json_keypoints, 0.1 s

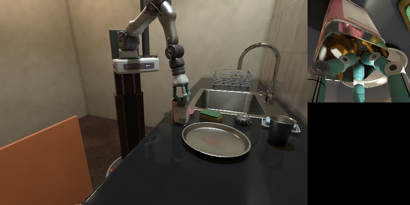R 450 164 106, 25 10 -96, 68 69 25, 7, tips 0 -10 122, 8 5 123, -9 5 122. Camera 1025 -186 328, -89 31 -32, 34 94 -3
{"arm": {"points": [420.8, 151.6, 221.4, 441.2, 154.4, 102.4, 459.5, 173.0, 109.0], "thumb": [0.0, -10.3, 122.3], "index": [8.5, 4.9, 123.0], "middle": [-9.1, 5.3, 121.8]}}

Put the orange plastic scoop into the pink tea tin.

{"arm": {"points": [420.8, 151.4, 221.5, 439.9, 153.1, 102.0, 460.7, 174.2, 109.6], "thumb": [0.0, -12.3, 122.3], "index": [11.5, 6.9, 123.0], "middle": [-10.1, 6.1, 121.8]}}
